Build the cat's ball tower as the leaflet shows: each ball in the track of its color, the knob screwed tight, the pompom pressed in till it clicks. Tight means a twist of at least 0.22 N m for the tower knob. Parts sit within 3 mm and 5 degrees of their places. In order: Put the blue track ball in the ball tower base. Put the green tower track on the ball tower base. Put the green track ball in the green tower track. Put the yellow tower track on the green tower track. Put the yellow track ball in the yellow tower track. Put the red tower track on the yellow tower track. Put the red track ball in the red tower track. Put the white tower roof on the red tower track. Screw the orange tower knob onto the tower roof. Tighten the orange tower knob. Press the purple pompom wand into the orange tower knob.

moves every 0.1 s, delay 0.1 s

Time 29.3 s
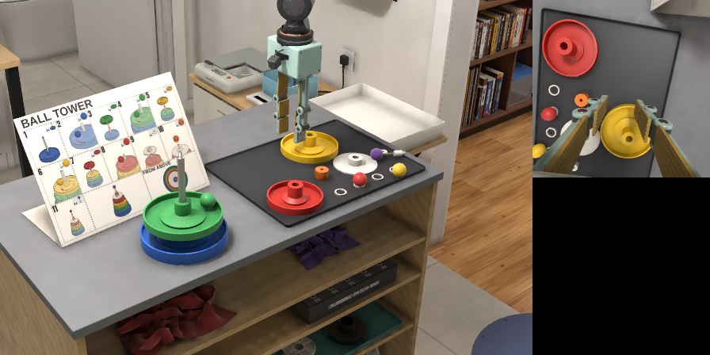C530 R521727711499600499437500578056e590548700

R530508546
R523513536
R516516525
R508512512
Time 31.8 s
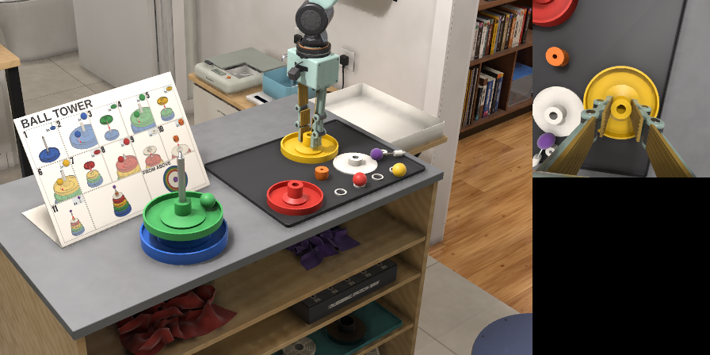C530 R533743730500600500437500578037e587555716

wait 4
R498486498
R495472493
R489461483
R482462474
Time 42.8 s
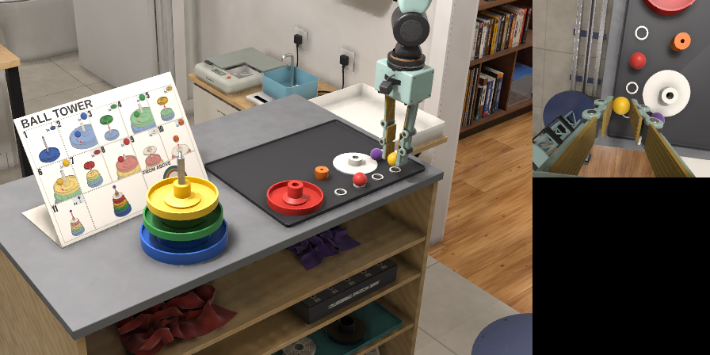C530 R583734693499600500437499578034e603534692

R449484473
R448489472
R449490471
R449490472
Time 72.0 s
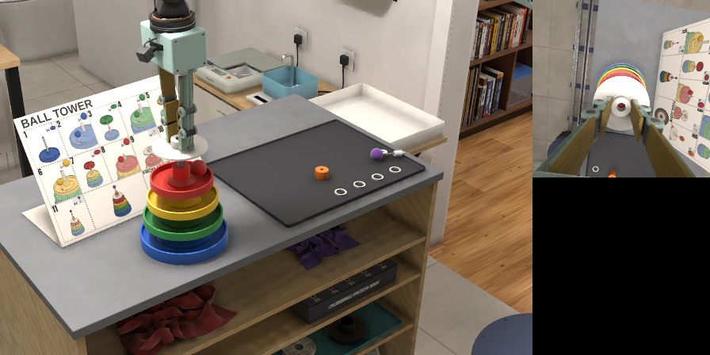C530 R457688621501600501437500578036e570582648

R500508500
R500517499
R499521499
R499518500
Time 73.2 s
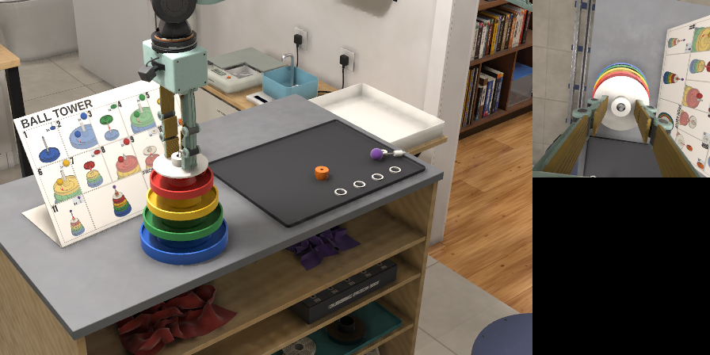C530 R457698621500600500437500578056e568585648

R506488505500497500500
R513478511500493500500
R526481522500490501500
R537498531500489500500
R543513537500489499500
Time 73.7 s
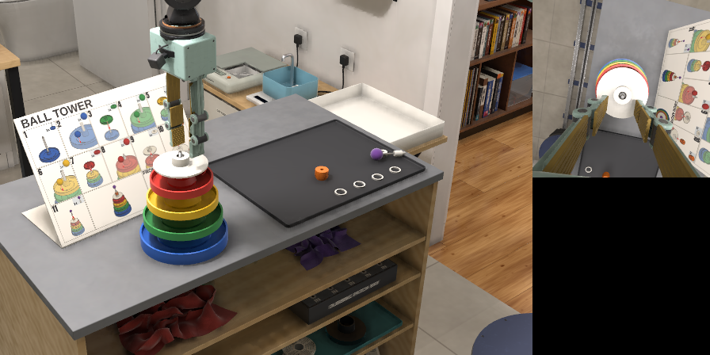C530 R462692626499600500431499572056e573574651

R543516537500488499500
R542519535500488499500
R542520535500488498500
R542520536501488498500
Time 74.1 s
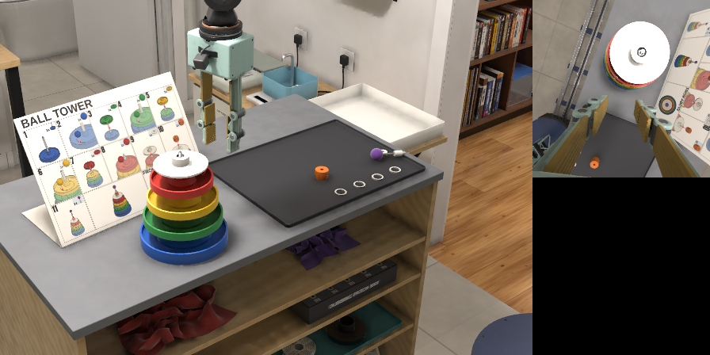C530 R480699641498600499420499559056e583557659

R541520536501488498500
R542520536501489498500
R541520536501489498500
R542520535501488498500
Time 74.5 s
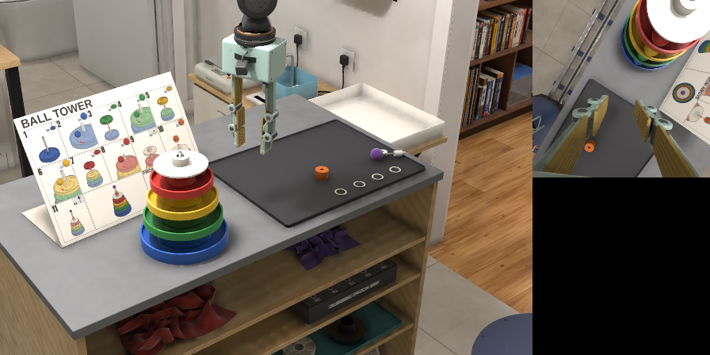C530 R497708656499600499411499545056e589549667

R542520535501488498500
R541520535501488499500
R542520536501488499500
R542521536501488498500
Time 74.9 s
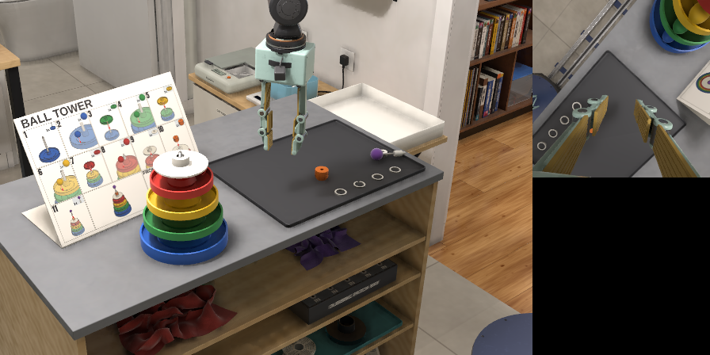C530 R514716671499600499404499528056e594543676

R541522535501489498500
R540525533501489498500
R537528531501489499500
R525531522501492499500
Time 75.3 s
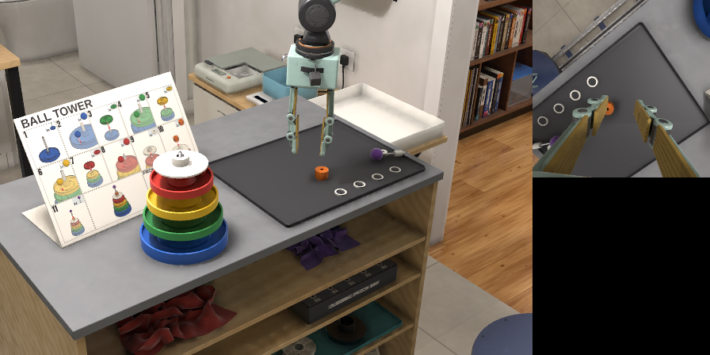C530 R532726685499600499401499512056e595541685

R514529512
R506518504
hold
R500499500
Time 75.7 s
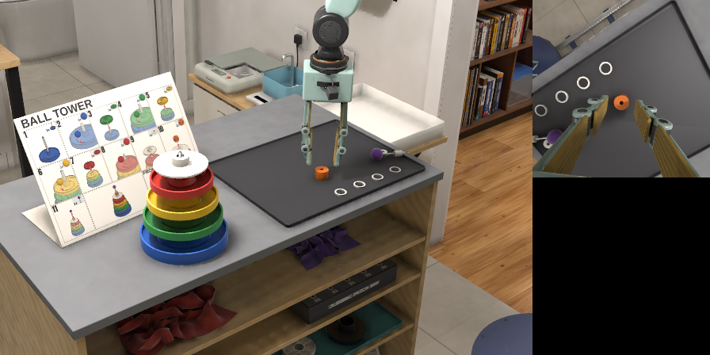C530 R539737692499600499400499505056e591546689

hold
hold
hold
R500509500
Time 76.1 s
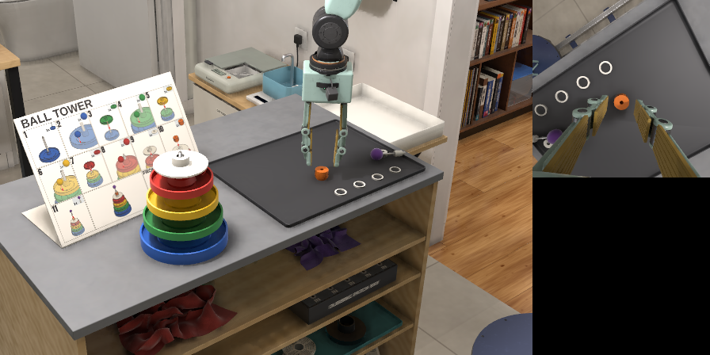C530 R539737692500600500400500505056e591546689

R499519500
R499524500
R500520501
R500511501
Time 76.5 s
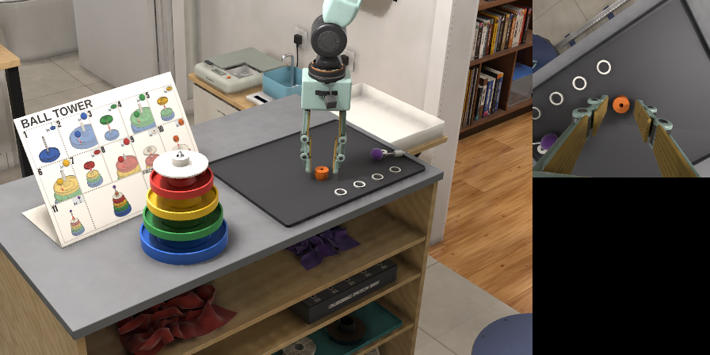C530 R539743692500600500400500505056e587551689

R500504500
hold
R500499500500500500460
R500500500500500500460
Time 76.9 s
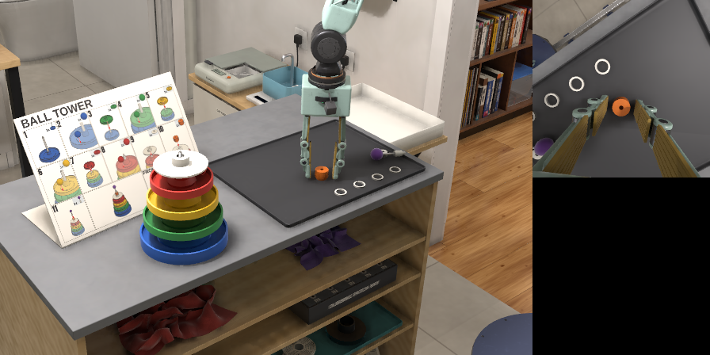C530 R539746692500600500400500505056e585553689

R500500500500500500460
R500500500500500500460
R500500500500500500464
hold
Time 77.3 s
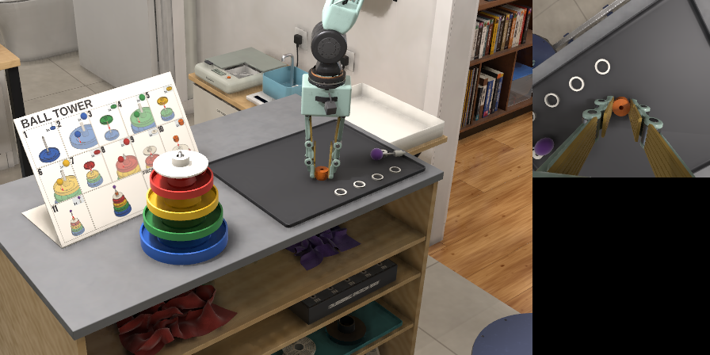C530 R539746692500600500400500505033e585553689

hold
hold
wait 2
R497486498500494500500
R493471494500488500500
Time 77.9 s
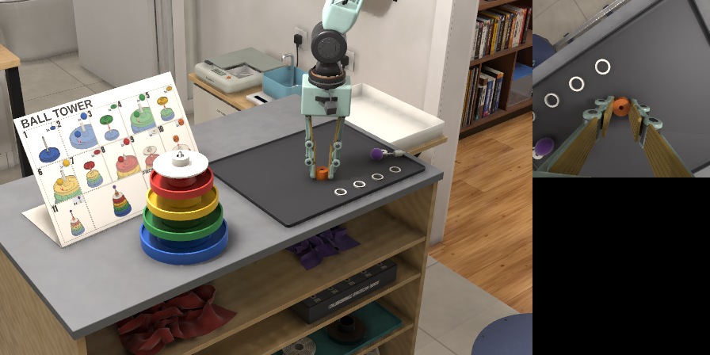C530 R539746692500600500400500505032e585553689

R485460487500483500500
R476462480500481499500
R468466474500480499500
R465470470500480499500
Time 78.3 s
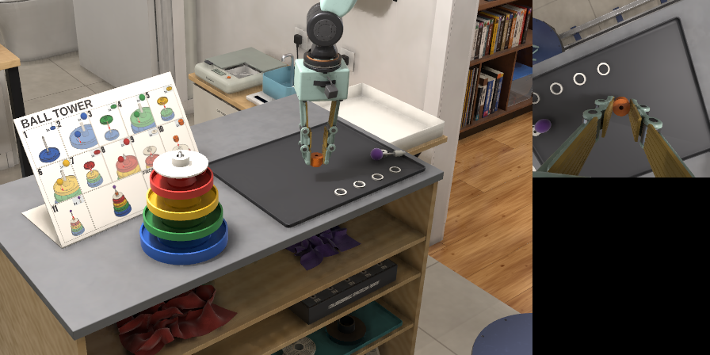C530 R533732687499600500401499483032e592545685

R463473468500480500500
R463475468499480501500
R463475469499479501500
R462475469499479501500
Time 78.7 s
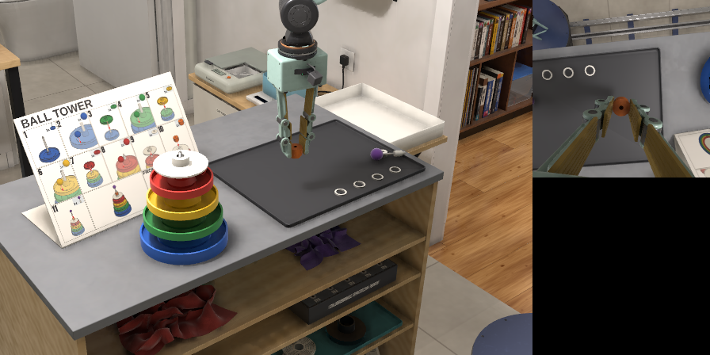C530 R519720674501600501410501456032e593544677

R462475468499480501500
R463475468499480501500
R463475468499480501500
R462475469499480501500
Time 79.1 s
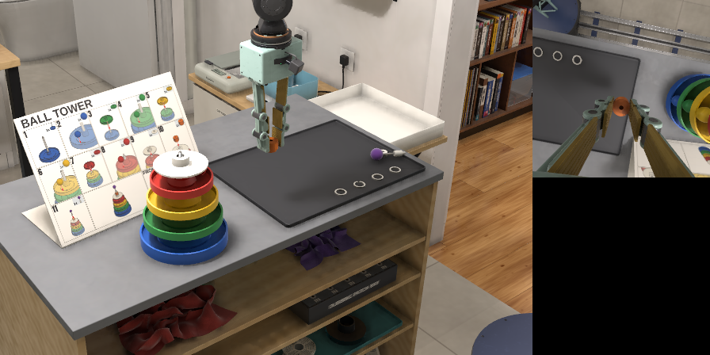C530 R504709661501600501427501431032e591546670

R462476469499480501500
R463475469499480501500
R463476468499480501500
R462476468499480501500
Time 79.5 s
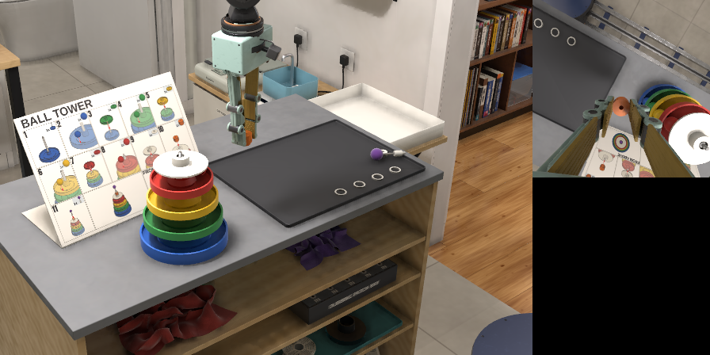C530 R489698649501600501450501413032e587552663

R461479467499480502500
R461483466499480502500
R459488465499479502500
R458494466500480501500
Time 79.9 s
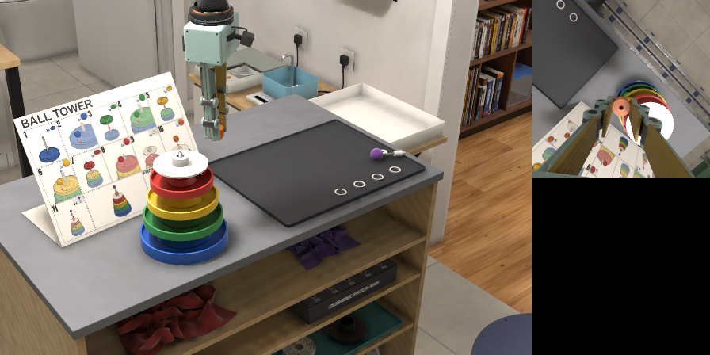C530 R473689635501600500477501403032e580562656

R464500470499483501500
R471503476499487502500
R483503487499492502500
hold
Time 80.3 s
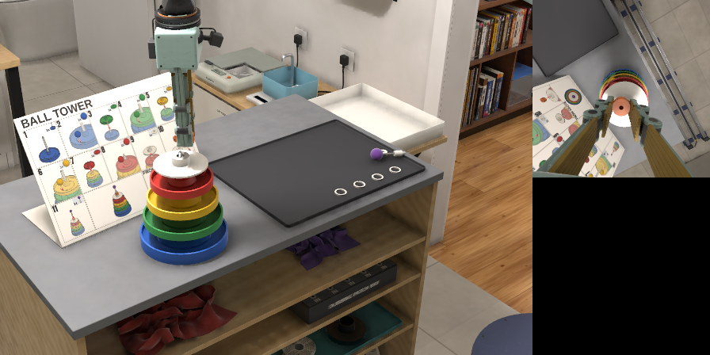C530 R459687623502600501501501400032e571580649

R499502499
hold
hold
R500504500
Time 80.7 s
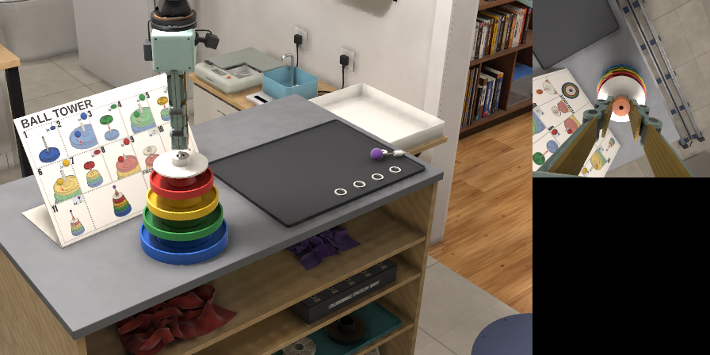C530 R457687621500600500504500400032e570581648

R500507499
R499508499
R500507500
R500505500
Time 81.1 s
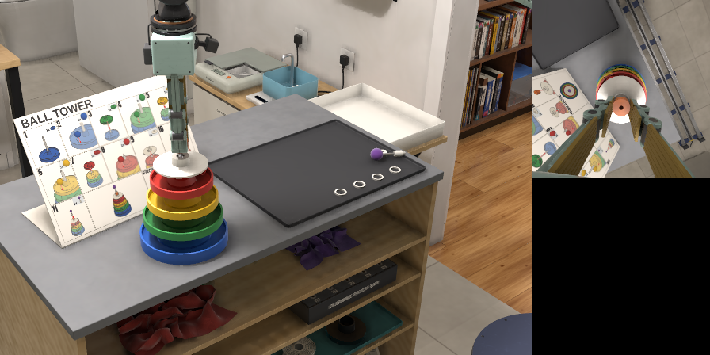C530 R457690621500600500504500400032e570582648

R500504500
R500502500
hold
hold
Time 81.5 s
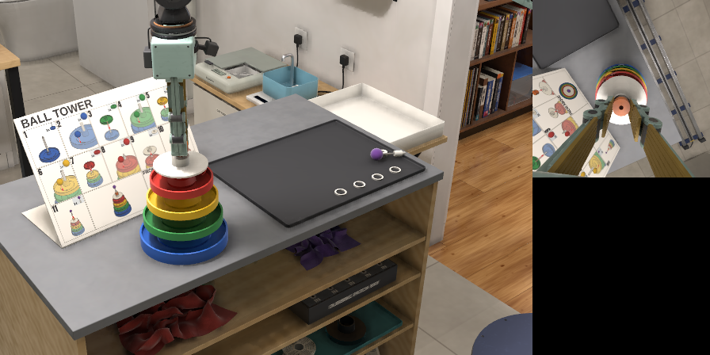C530 R457691621500600500504500400032e569583648

R500501500500517500500
R500501500500534500500
R500501500500543500500
R500501500500543500500
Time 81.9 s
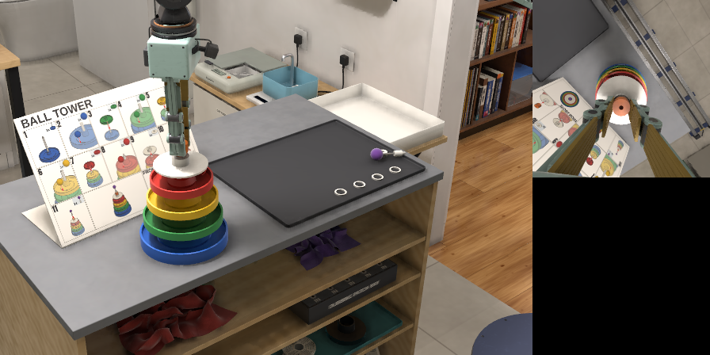C530 R457691621500600500481500402032e569583648

R500501500500543500500
R500501500500543500500
R500501500500542500500
R500501500500542500500
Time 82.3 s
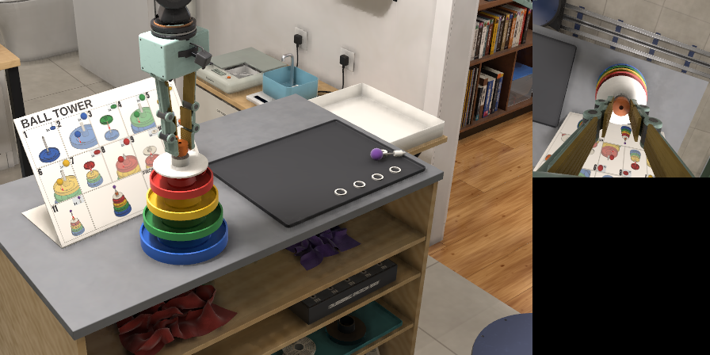C530 R457691621500600500427500432032e569583648

R500501500500542500500
R500501500500543500500
R500501500500543500500
R500501500500542500500
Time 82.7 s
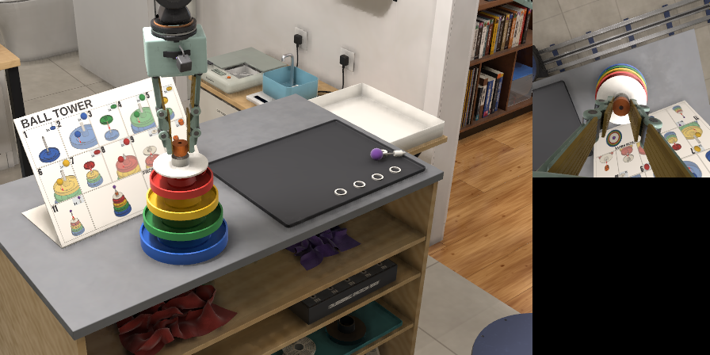C530 R457691621500600500401500487032e569583648

R500501500500542500500
R500501500500542500500
R500501500500543500500
R500501500500543500500
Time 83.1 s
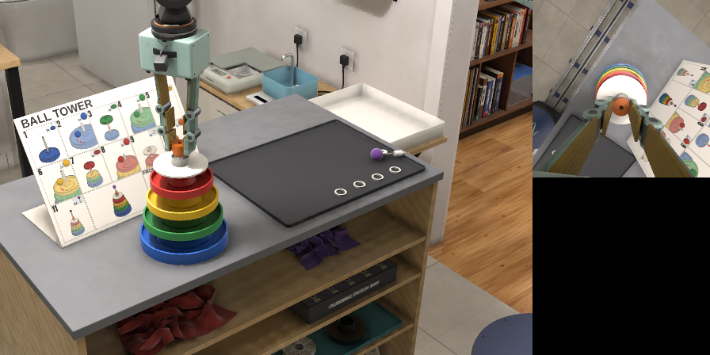C530 R457691621500600500412500547032e569582648

R500501500500543500500
R500501500500542500500
R500501500500542500500
R500501500500542500500
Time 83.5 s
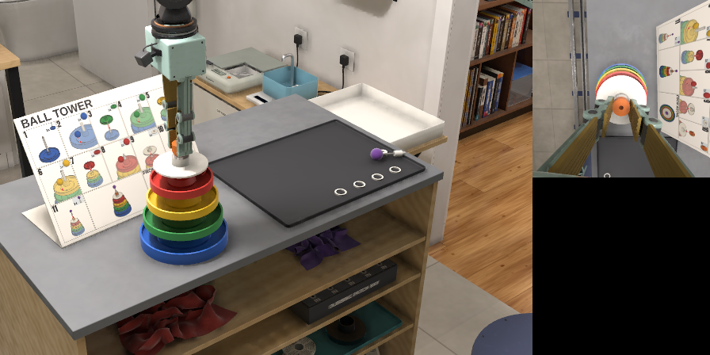C530 R457691621500600499456500590032e570582649

R500501500500543500500
R500501500500543500500
R500501500500542500500
R500501500500542500500
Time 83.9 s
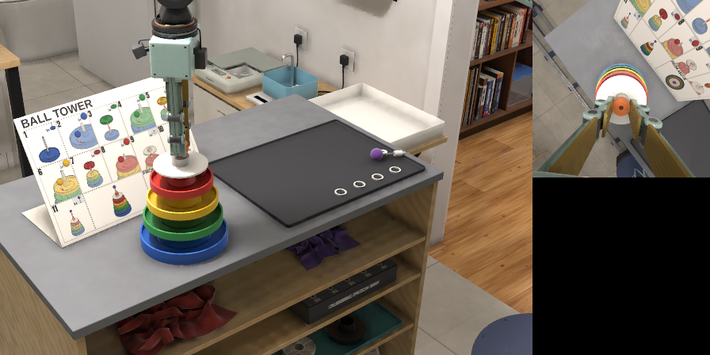C530 R457691621500600500516501599032e570582649

R500501500500542500500
R500501500500542500500
R500501500500543500500
R500501500500543500500
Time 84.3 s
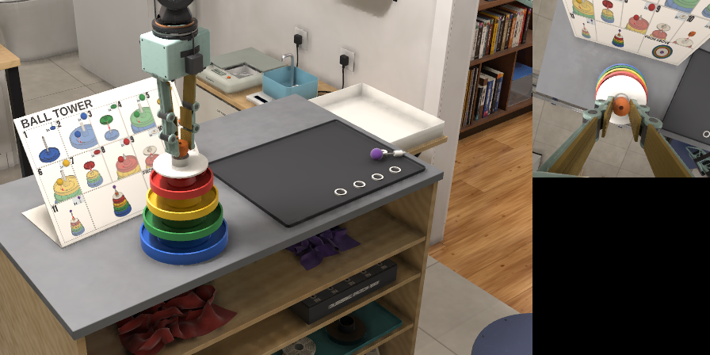C530 R457691621499600500570501571032e570582648

R500501500500542500500
R500501500500542500500
R500501500500543500500
R500501500500542500500
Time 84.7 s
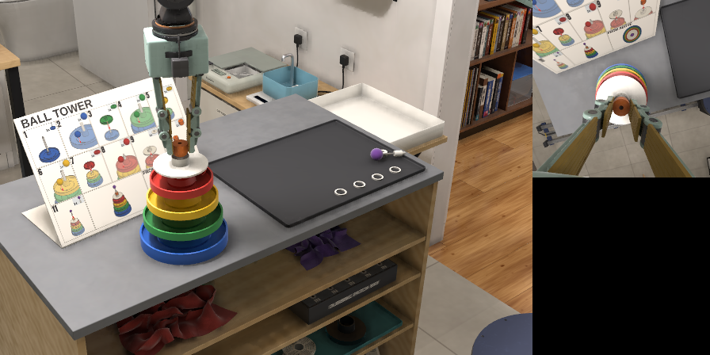C530 R457691621499600500599501517032e570582648

R500502500500542500500
R500502500500543500500
R500501500500543500500
R500501500499542500500
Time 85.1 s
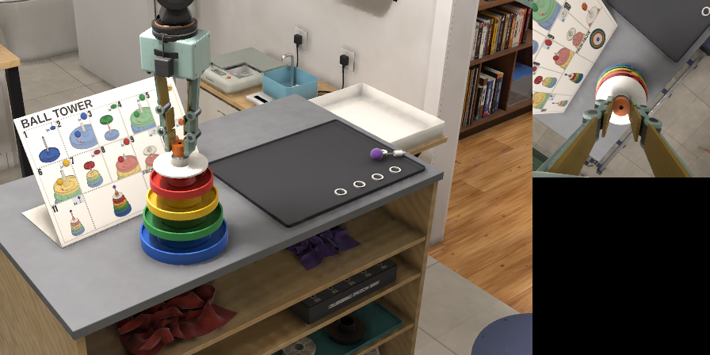C530 R457691621500600501590501456032e570582648

R500501500499542500500
R500502500500540500500
R500501500500526499500
hold
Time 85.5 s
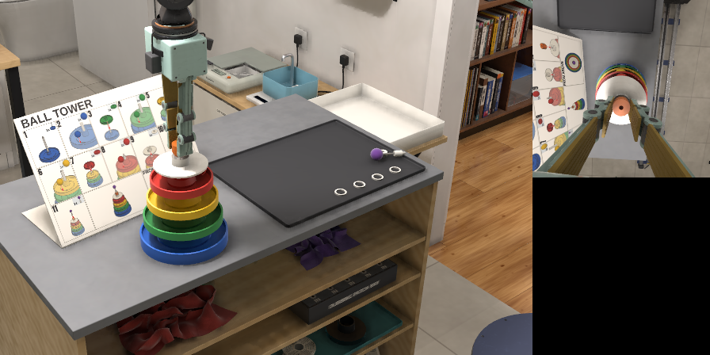C530 R457691621499600500549500413032e570582648

hold
hold
R500501500500499500511
hold
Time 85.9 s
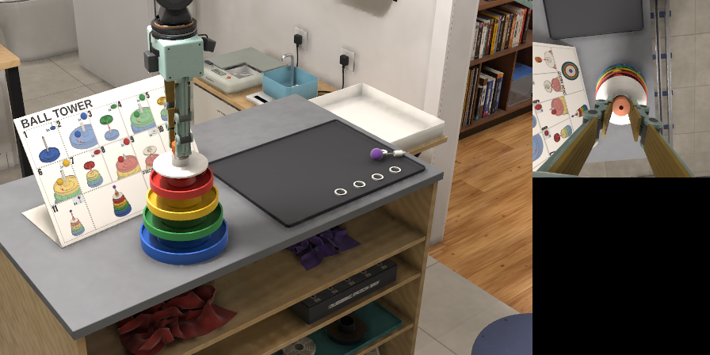C530 R457691621500600500541500409032e570582648

hold
hold
R500500500500491500500
R500500500500474500500
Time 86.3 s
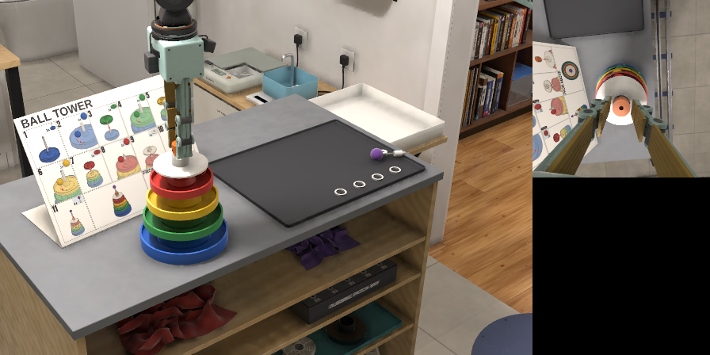C530 R457692621500600500541500409043e570582648

R500500500500462500500
R500499500500458500500
R500500500500457500500
R500500500500457500500
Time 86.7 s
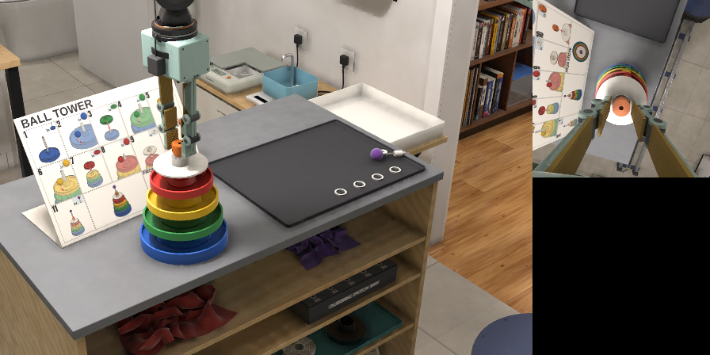C530 R457692621500600500578501438043e570582648

R500500500500457499500
R500500500500458499500
R500501500500458500500
R500500500500458500500
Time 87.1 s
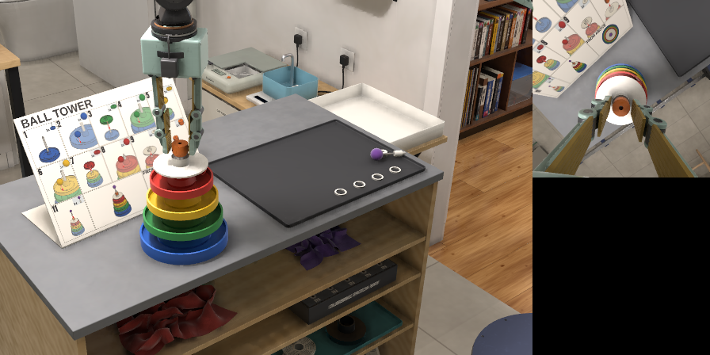C530 R457692621500600500600500495043e569583648

R500499500500458500500
R500500500500457500500
R500500500500457500500
R500499500500458500500
